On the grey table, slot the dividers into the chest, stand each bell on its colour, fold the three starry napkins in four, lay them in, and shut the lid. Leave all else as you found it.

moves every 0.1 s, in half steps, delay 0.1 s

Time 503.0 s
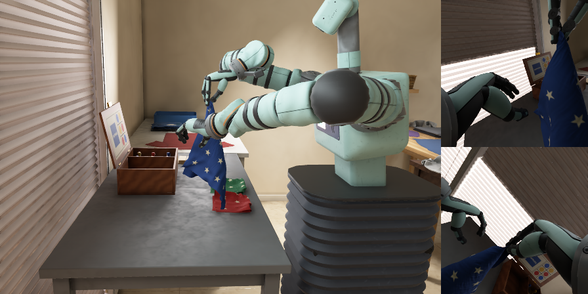C513 R492527504470595495406469484000t514537604i519543606m503536604e512501583 L483552484485574566593534484032t512483605i518439605m503438605e549510391

L515496459503500499500
L519512460507500498500
L519528466511500497500
L519538472514500496500
L520540475514500496500
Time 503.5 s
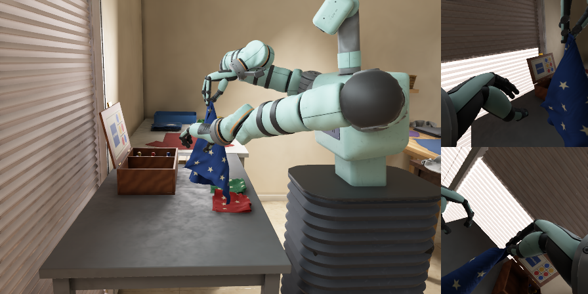C513 R492527504470595495406469484000t514537604i519543606m503536604e512501583 L487555472486569570593533486032t512483605i518439605m503438605e561514383

L520540477511500497500
L522540477511500497500
L522540477512498495500
L519536479512498495500
L517532480509500497500
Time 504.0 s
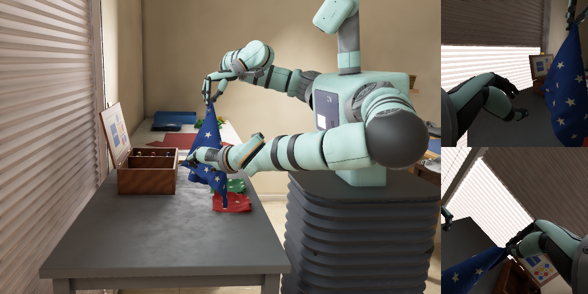C513 R492527504470595495406469484000t514537604i519543606m503536604e512501583 L492565466488562577595531490032t512483605i518439605m503438605e569526380

L512522487507500498500
L508512494504500499500
L505504497
L502500501
L501498503
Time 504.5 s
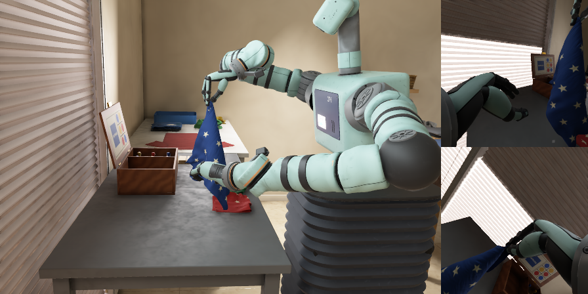C513 R492527504470595495406469484000t514537604i519543606m503536604e512501583 L494571462489557581595530492032t512483605i518439605m503438605e574532379

hold
hold
hold
hold
hold
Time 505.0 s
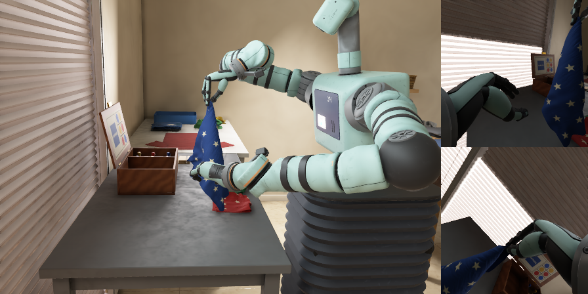C513 R492527504470595495406469484000t514537604i519543606m503536604e512501583 L494571462489558581595530492032t512483605i518439605m503438605e574532379

hold
hold
hold
hold
hold
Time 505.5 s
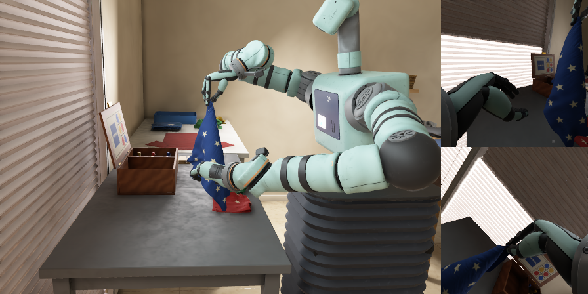C513 R492527504470595495406469484000t514537604i519543606m503536604e512501583 L494571462489558581595530492032t512483605i518439605m503438605e574532379

hold
hold
hold
hold
hold
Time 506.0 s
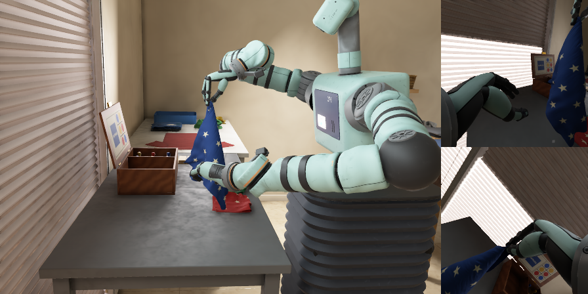C513 R492527504470595495406469484000t514537604i519543606m503536604e512501583 L494571462489558581595530492032t512483605i518439605m503438605e574532379

hold
hold
hold
hold
hold
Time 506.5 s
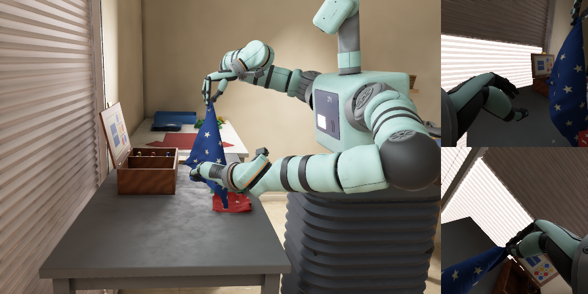C513 R492527504470595495406469484000t514537604i519543606m503536604e512501583 L494571462489558581595530492032t512483605i518439605m503438605e574532379

hold
hold
hold
hold
hold
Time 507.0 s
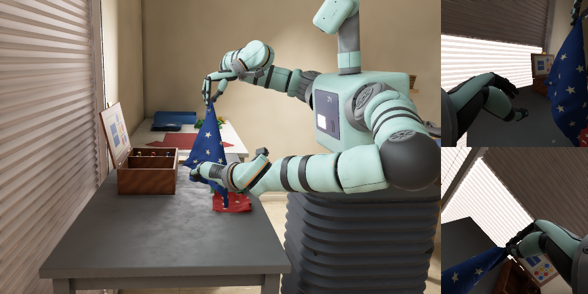C513 R492527504470595495406469484000t514537604i519543606m503536604e512501583 L494571462489558581595530492032t512483605i518439605m503438605e574532379

hold
hold
R501496503500494500500 L501496503503500499500
R503496503500488500500 L499496504503502497500
R503498505500480500500 L496496505504504495500
R503498505500474500500 L494494506504506493500
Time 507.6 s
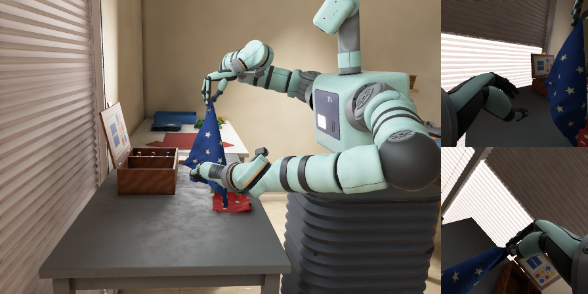C513 R492527504470595493407470478000t513537604i519543606m503536604e511505586 L494571463491556582596528492032t512483605i518439605m503438605e573532379

R503498505499472502500 L492496506505506491500
R505498504499470502500 L492496504505506491500
R506496502500470500500e502548521 L494494505507506492500
R503496503500472500500 L494494505507506492500
R503498503500470500500 L494494505505506491500
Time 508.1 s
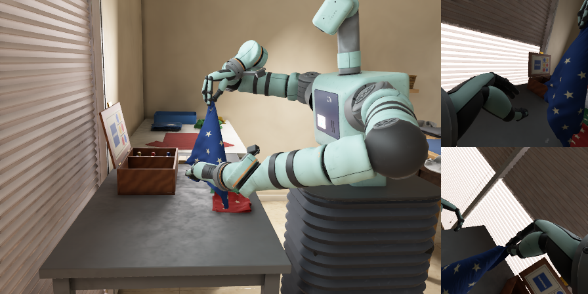C513 R493527504473595485417469453000t513537604i519543606m503536604e512517592 L492570464500552586597521487032t512483605i518439605m503438605e567528381

R505498504500470500500 L492494504504506493500
R505498504498470499500 L494496506506506494500
R503498503498470499500 L494496506507506492500e483502507
R503498503500470500500 L494496506505506491500
R503498503500470500500 L494496505505506491500
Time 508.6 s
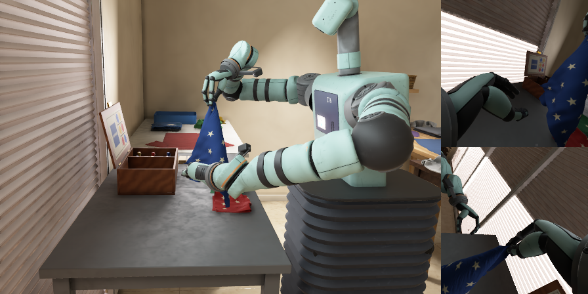C513 R493527505479595478434469432000t513537604i519542606m503537605e514525598 L489570465509546588598514482032t512483605i518439605m503438605e562526383

R503498503500470500500 L492494504507506492500
R503496503500470500500 L492496506507506492500
R504496501500470500500 L494496506505504491500
R504498501500470500500 L494496505505504491500
R503498503499470502500 L494496505504506493500
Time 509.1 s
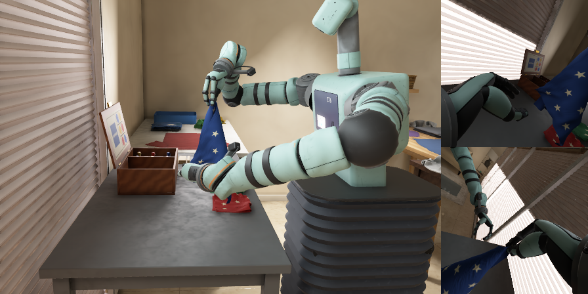C513 R494527505486595473456470415000t512537604i518542605m503537605e516530599 L487569466518540590597506478032t512483605i518439605m503438605e558525385

R503498503500472500500e500524492 L494494505504506493500
R504496501500476500500 L496496505506504494500
R504498501500480500500 L497496503506504495500
R504498501500484500500 L497496503503504497500
R504498501500488500500 L499496504501502496500
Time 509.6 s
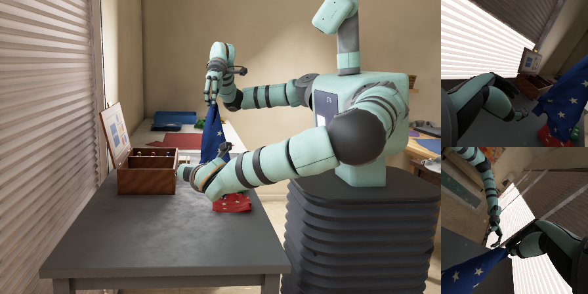C513 R495527505493595470477469408000t512537604i518542605m503537605e516534598 L486569467525534591596501473032t512483605i518439605m503438605e554525387

R503498503500492500500
R501496503500496500500 L499496502501500498500
R502496501
L502498501
hold
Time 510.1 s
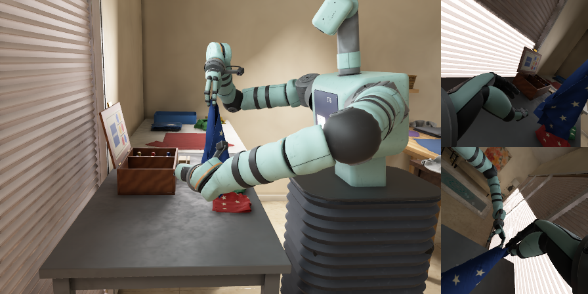C513 R495527505494595470482470406000t512537604i518541605m503537605e515534597 L485569467526533591596499473032t512483605i518439605m503438605e554525387

hold
hold
hold
hold
hold
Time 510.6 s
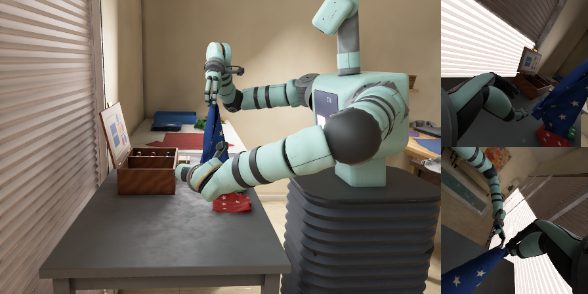C513 R495527505494595470482470406000t512538604i518542605m503537605e515534597 L485569467526533591596500473032t512483605i518439605m503438605e554525387

hold
hold
hold
hold
hold
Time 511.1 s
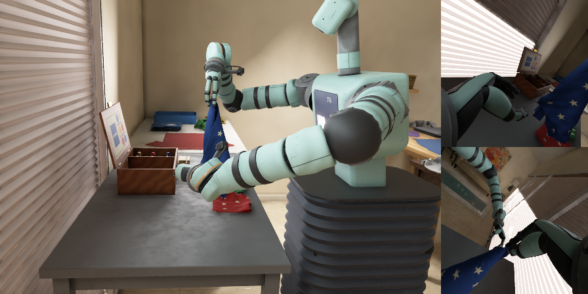C513 R495527505494595470482470406000t512538604i518542605m503537605e515534597 L485569467526533591596500473032t512483605i518439605m503438605e554525387

hold
hold
hold
hold
hold
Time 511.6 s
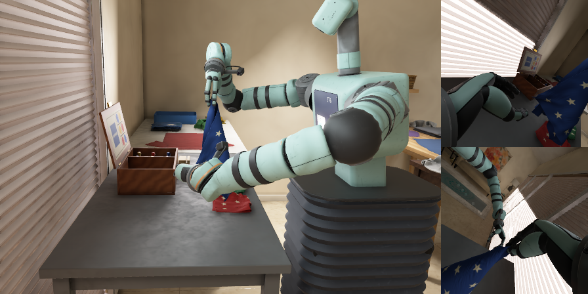C513 R495527505494595470482470406000t512538604i518542605m503537605e515534597 L485569467526533591596500473032t512483605i518439605m503438605e554525387

hold
hold
hold
hold
hold
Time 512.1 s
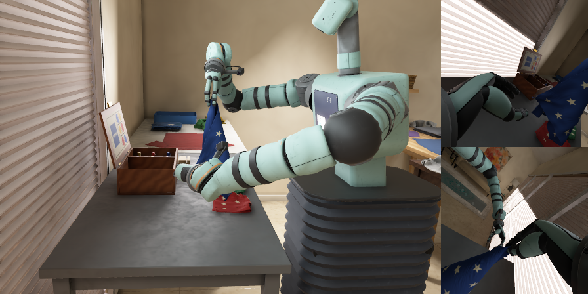C513 R495527505494595470482470406000t512538604i518542605m503537605e515534597 L485569467526533591596500473032t512483605i518439605m503438605e554525387

hold
hold
hold
hold
hold
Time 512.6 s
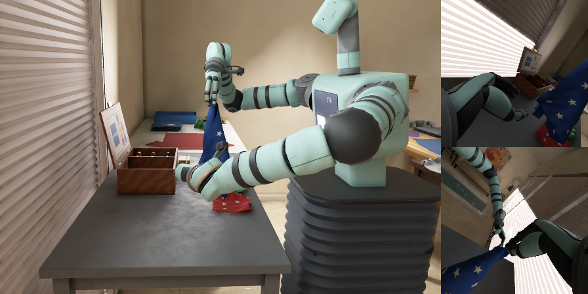C513 R495527505494595470482470406000t512538604i518542605m503537605e515534597 L485569467526533591596500473032t512483605i518439605m503438605e554525387

hold
hold
hold
hold
hold
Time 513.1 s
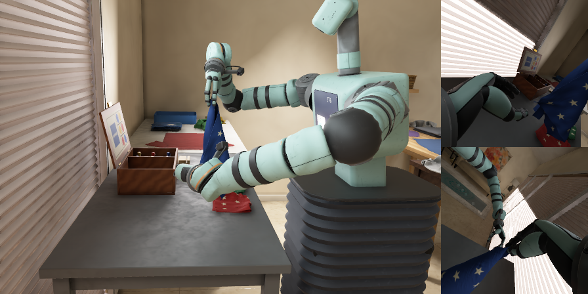C513 R495527505494595470482470406000t512538604i518542605m503537605e515534597 L485569467526533591596500473032t512483605i518439605m503438605e554525387

hold
hold
hold
hold
hold
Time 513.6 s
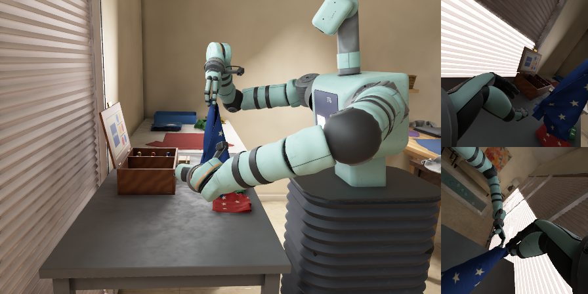C513 R495527505494595470482470406000t512538604i518542605m503537605e515534597 L485569467526533591596500473032t512483605i518439605m503438605e554525387

hold
hold
L501498509501504498500t500498500i500501500m500501500
L500498519502508494500t500497500m500500501
L499500529503512490500t501492499i500504500m500502500
L499502535504514487500t500497500i500501500
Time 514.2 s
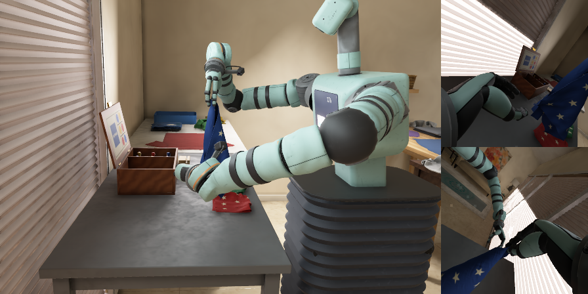C513 R495527505494595470482470406000t512538604i518542605m503537605e515534597 L485569469531531590595497469030t513481605i518440605m503438606e550526390

L498502539505516485500t500496499i500502500m500502499
L498504539505516485500t500490498i500506499m500504499
L502504540506514487500t500501500i500501500m500502500
L508502540505512491500
L513504538
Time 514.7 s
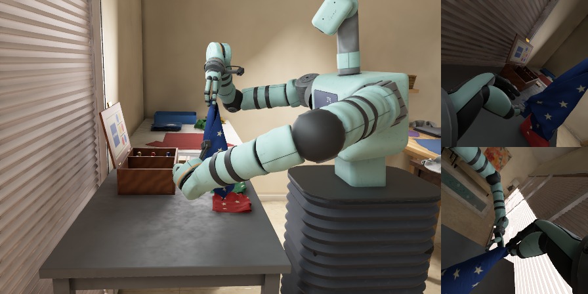C513 R495527505494595470482470406000t512538604i518542605m503537605e515534597 L485570479546522586589487456017t513473603i518444605m503442605e542527396

L517504534501502498500
L520504531
L518504524
L513500519
L508500513
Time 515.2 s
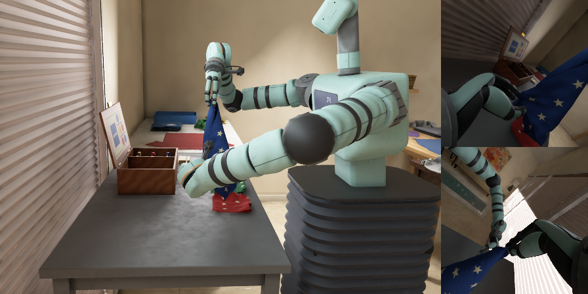C513 R495527505494595470482470406000t512538604i518542605m503537605e515534597 L489572488549520585587485453024t513479604i518442605m503442605e540529399

hold
hold
L504496501
hold
hold
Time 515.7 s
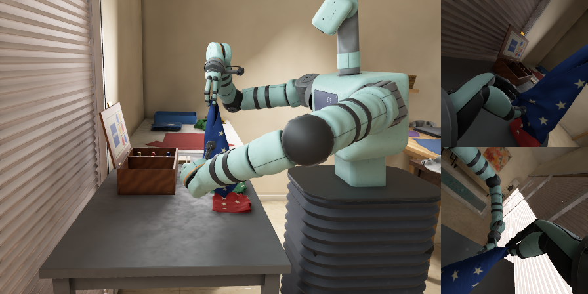C513 R495527505494595470482470407000t512538604i518542605m503537605e515534597 L490573489549520585587485453024t513479604i518442605m503442605e539530399

hold
hold
hold
hold
hold
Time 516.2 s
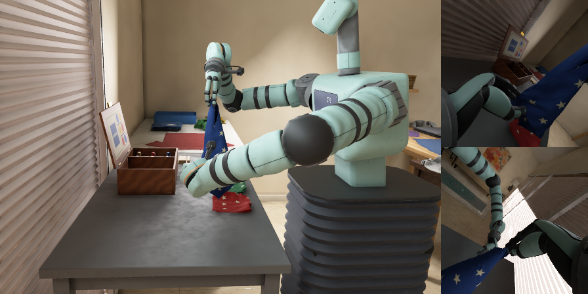C513 R495527505494595470482470407000t512538604i518542605m503537605e515534597 L490572489549520585587485453024t513479604i518442605m503442605e539530399

hold
hold
hold
hold
hold
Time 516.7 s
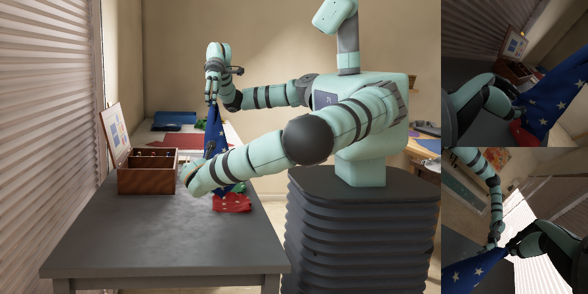C513 R495527505494595470482470407000t512538604i518542605m503537605e515534597 L490572489549520585587485453024t513479604i518442605m503442605e539530399

hold
hold
hold
hold
hold
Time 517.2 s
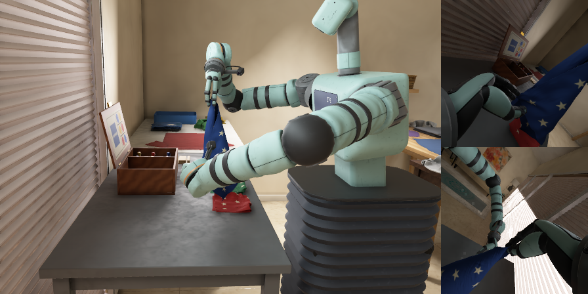C513 R495527505494595470482470407000t512538604i518542605m503537605e515534597 L490572489549520585587485453024t513479604i518442605m503442605e539530399

hold
hold
hold
hold
hold
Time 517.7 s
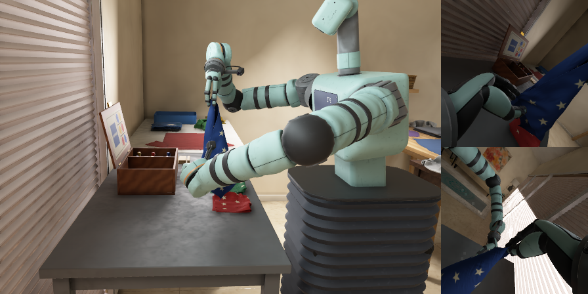C513 R495527505494595470482470407000t512538604i518542605m503537605e515534597 L490572489549520585587485453024t513479604i518442605m503442605e539530399

hold
L499498502t500504500i500496500m500496500
L497498501497500501500t500510500i500490500m500491500
L497498501t500515500i500486500m500486500
L497500501t500515500i500485500m500485500
L499498502t500511500i500490500m500490500
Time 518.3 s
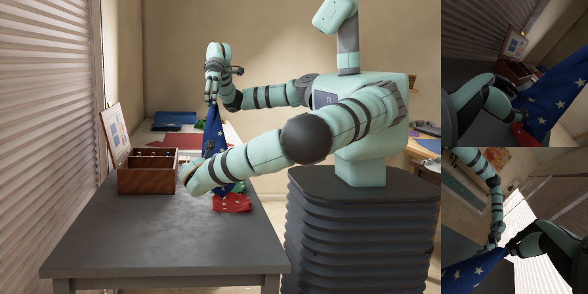C513 R495527505494595470482470407000t512538604i518542605m503537605e515534597 L489573490549521584587485453051t513492605i518428605m503429605e539530400

hold
hold
hold
hold
hold
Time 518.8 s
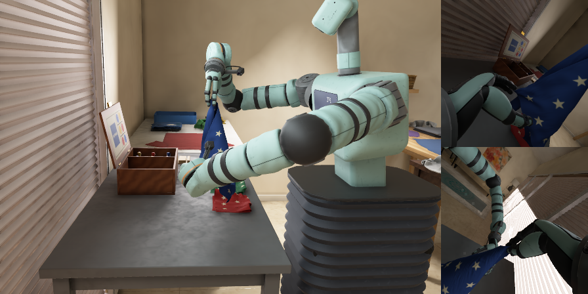C513 R495527505494595470482470407000t512538604i518542605m503537605e515534597 L489573490549521584587485453061t513498604i518424605m503424605e539530400

hold
hold
hold
hold
hold
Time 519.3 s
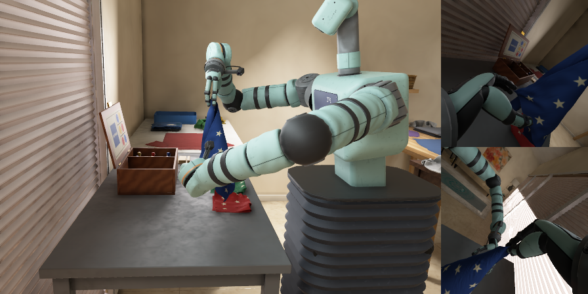C513 R495527505494595470482470407000t512538604i518542605m503537605e515534597 L489573490549521584587485453062t513498604i518424605m503424605e539530400

hold
hold
hold
hold
hold
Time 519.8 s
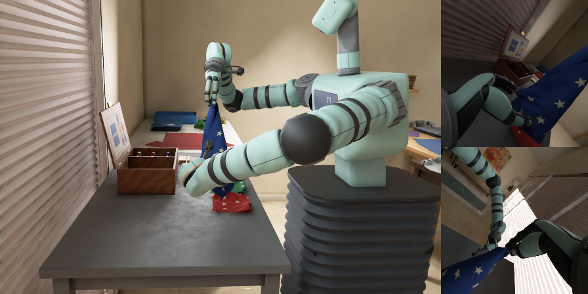C513 R495527505494595470482470407000t512538604i518542605m503537605e515534597 L489573490549521584587485453062t513498604i518424605m503424605e539530400

hold
hold
L499498497
L495496494
L492496493501500498500
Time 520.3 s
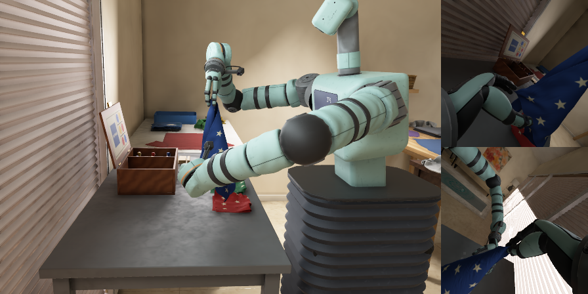C513 R495527505494595470482470407000t512538604i518542605m503537605e515534597 L488573489549521584587485453062t513498604i518424605m503424605e539530400

L488496490
L486496490
L488494490
L492496493
L497496497
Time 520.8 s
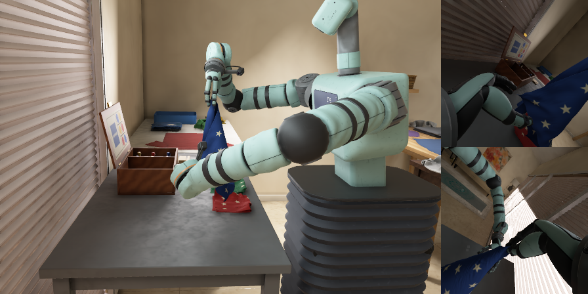C513 R495527505494595470482470407000t512538604i518542605m503537605e515534597 L484573486550520584587485453062t513498604i518424605m503424605e538529401

L501496498
hold
hold
hold
hold
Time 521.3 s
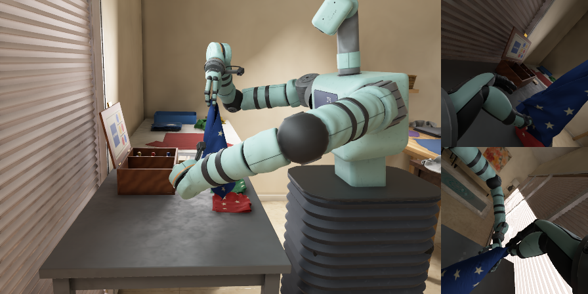C513 R495527505494595470482470407000t512538604i518542605m503537605e515534597 L484573486550520584587485453062t513498604i518424605m503424605e538529401

hold
hold
hold
hold
hold
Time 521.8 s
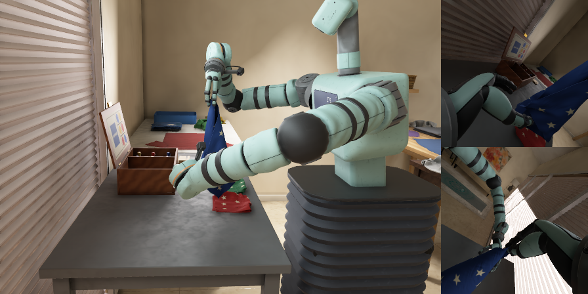C513 R495527505494595470482470407000t512538604i518542605m503537605e515534597 L484573486550520585587485453062t513498604i518424605m503424605e538529401

hold
hold
hold
hold
hold
hold
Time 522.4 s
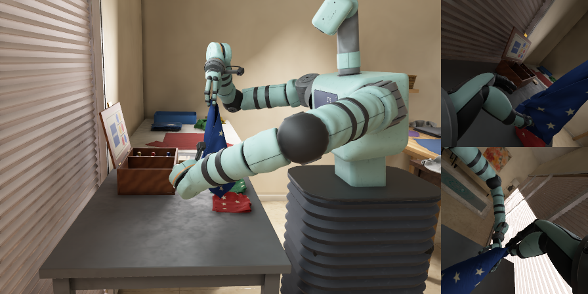C513 R495527505494595470482470407000t512538604i518542605m503537605e515534597 L484573486550520584587485453062t513498604i518424605m503424605e538529401

hold
hold
hold
hold
hold
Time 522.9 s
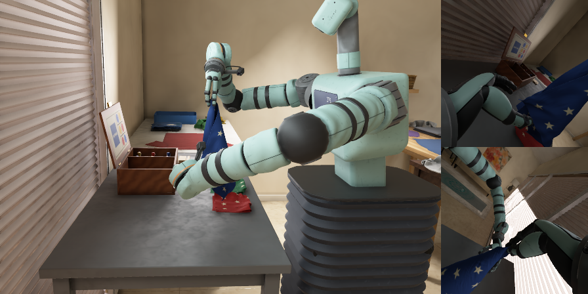C513 R495527505494595470482470407000t512538604i518542605m503537605e515534597 L484573486550520584587485453062t513498604i518424605m503424605e538529401

hold
hold
hold
hold
hold
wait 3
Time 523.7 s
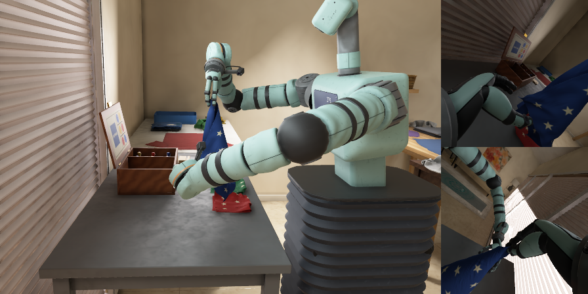C513 R495527505494595470482470407000t512538604i518542605m503537605e515534597 L484573486550520585587485453062t513498604i518424605m503424605e538529401

hold
hold
hold
hold
hold
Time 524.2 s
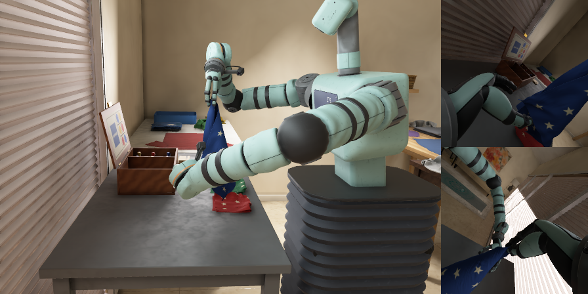C513 R495527505494595470482470407000t512538604i518542605m503537605e515534597 L484573486550520585587485453062t513498604i518424605m503424605e538529401

hold
hold
hold
hold
hold
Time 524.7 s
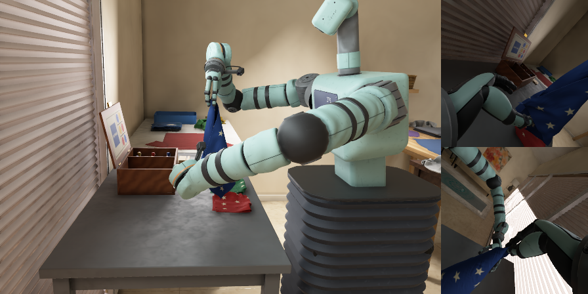C513 R495527505494595470482470407000t512538604i518542605m503537605e515534597 L484573486550520585587485453062t513498604i518424605m503424605e538529401

hold
hold
hold
hold
hold
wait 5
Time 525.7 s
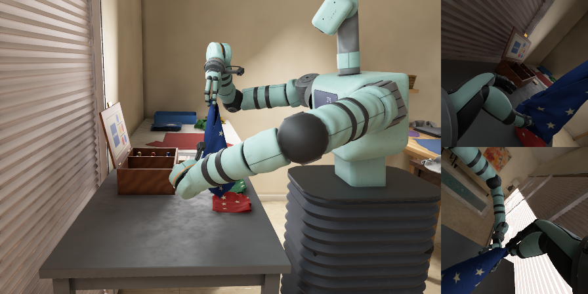C513 R495527505494595470482470407000t512538604i518542605m503537605e515534597 L484573486550520584587485453062t513498604i518424605m503424605e538529401

hold
hold
hold
hold
hold
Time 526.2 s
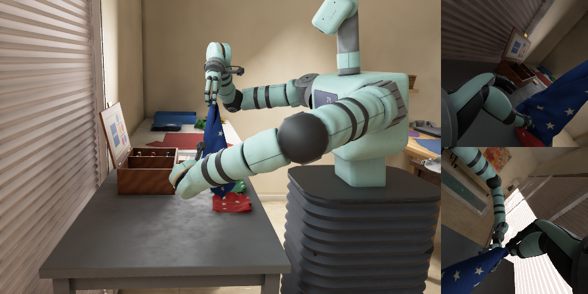C513 R495527505494595470482470407000t512538604i518542605m503537605e515534597 L484573486550520584587485453062t513498604i518424605m503424605e538529401

hold
hold
hold
hold
hold
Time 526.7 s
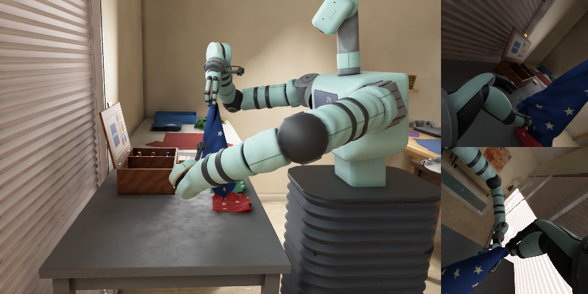C513 R495527505494595470482470407000t512538604i518542605m503537605e515534597 L484573486550520585587485453062t513498604i518424605m503424605e538529401

hold
hold
hold
hold
hold
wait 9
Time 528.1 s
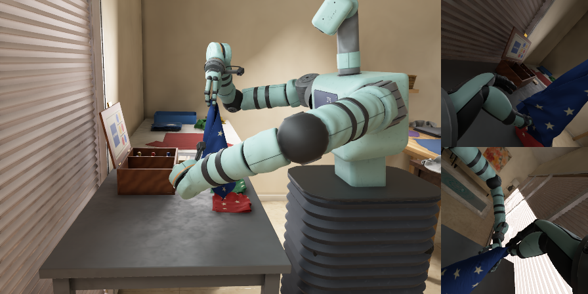C513 R495527505494595470482470407000t512538604i518542605m503537605e515534597 L484573486550520585587485453062t513498604i518424605m503424605e538529401

L501498504502502501500t500498500i500502500m500502500
L502500507501504503500t500492500i500507500m500507500
L503500511501508503500t500488500i500512500m500512500
L504500514501512503500t500495500i500503500m500502500
L503502516503514503500i500501500m500501500
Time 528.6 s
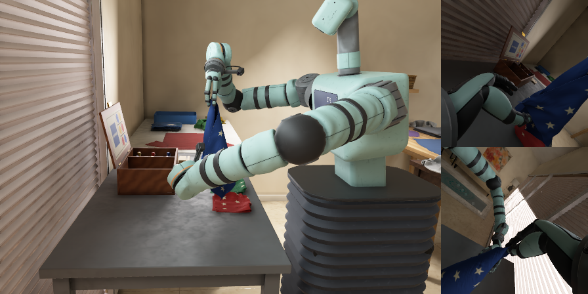C513 R495527505494595470482470406000t512538604i518542605m503537605e515534597 L484573487553520582585486449045t513490605i518432605m503432605e535531404

L503502516503512503500t500497500i500504500m500504500
L503502516501510504500i500505500m500505500
L502500513501510504500t500499500i500501500m500501500
L503500509501508503500t500492499i500505499m500502499
L503498505502504501500t500499500i500501500m500501500
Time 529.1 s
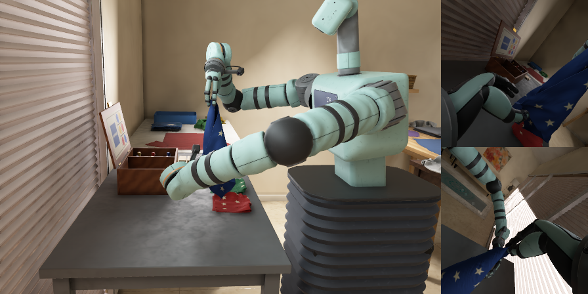C513 R495527505494595470482470407000t512538604i518542605m503537605e515534597 L485574491561520576579490439040t513487605i518435605m503434605e532533409

Lt500495500i500504500m500502500
Lt500502500i500499500
L502498501t500501500i500499500
hold
Lm500499500
hold
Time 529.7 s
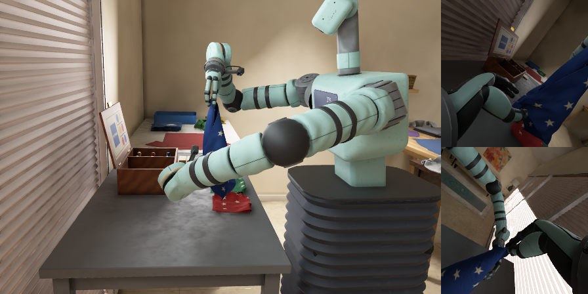C513 R495527505494595470482470407000t512538604i518542605m503537605e515534597 L485575492562520576578491438036t513485604i518436605m503436605e532533409

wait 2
L504496501t500495500i500505500m500505500
hold
L503496503i500505500m500505500
L503498503t500496500i500505500m500505500
Lt500496500i500505500m500505500
L504498501i500505500m500505500
